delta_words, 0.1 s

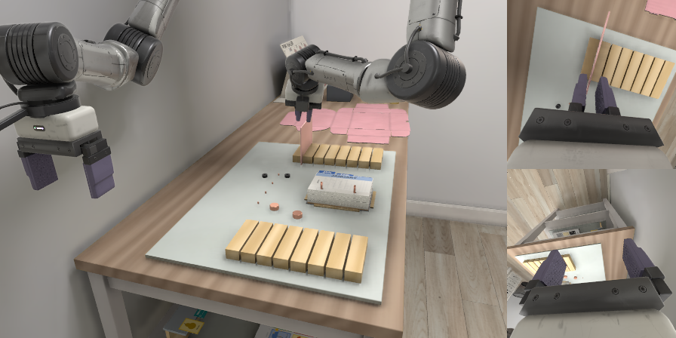R -269 219 492, 0 100 0, -94 0 34, 94. L 124 297 1042, 4 86 51, 97 9 -24, 18. Base. Camera 1224, -2 40 92, 100 6 0

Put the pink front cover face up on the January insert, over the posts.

R right 0 L left 3 up 1 away 4 tipaway 2 cw 5 tipright 5 B500500500
